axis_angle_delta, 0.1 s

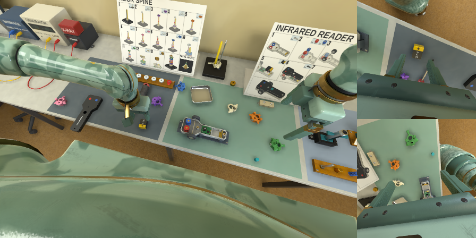R 380 -248 1005, -1 0 -100, -100 1 1, 110. L 327 228 876, 1 -1 -100, -13 99 -1, 52. Base. Camera 123 16 1362, 43 11 -89, 25 -97 0

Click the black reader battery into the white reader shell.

right position: 0.0 0.0 0.0
left position: 0.0 0.1 -1.5; rotation: 0.82 0.01 0.57 0.4
base: 0.0 0.0 0.0
